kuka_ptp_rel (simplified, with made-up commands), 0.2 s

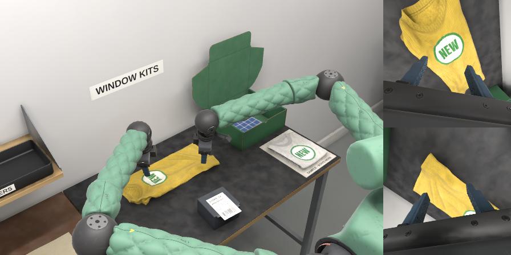R joints 99 27 -98 102 79 -89 28, 801 -15 133, 27 -17 -95, -70 64 -31, 72. L joints 103 44 -105 95 99 -65 -83, 881 200 135, 20 -24 -95, 72 -63 30, 73. Torso joints 560. Base. Camera -201 833 1223, 63 -50 -59, -63 -78 -2

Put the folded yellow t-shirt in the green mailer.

R: PTP_REL {A1 -1.08, A2 -1.53, A3 1.22, A4 -2.48, A5 1.78, A6 -0.44, A7 5.97}
R: GRIP(76.4)
L: PTP_REL {A1 -0.71, A2 -3.12, A3 0.26, A4 -4.44, A5 2.79, A6 -2.79, A7 -8.31}
L: GRIP(76.0)
SET_torso({t1 2.4})
